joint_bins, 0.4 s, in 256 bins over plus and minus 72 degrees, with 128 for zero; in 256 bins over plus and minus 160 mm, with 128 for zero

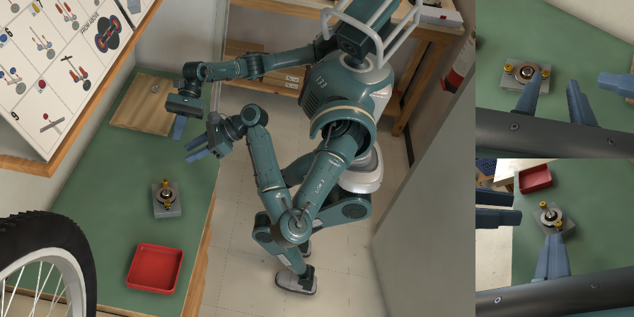R joints 70 -9 -55 64 -101 60 -29, 510 248 136, 6 85 -53, 100 -7 0, 0. L joints 47 65 -30 138 -139 98 64, 457 316 153, 76 21 -62, 27 -96 0, 34. Torso joints 320. Base. Camera 305 1138 1009, 2 -70 -72, -98 -14 11

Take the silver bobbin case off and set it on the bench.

128 128 128 127 128 128 128 0 127 129 128 128 128 127 128 79 128 135 140 134
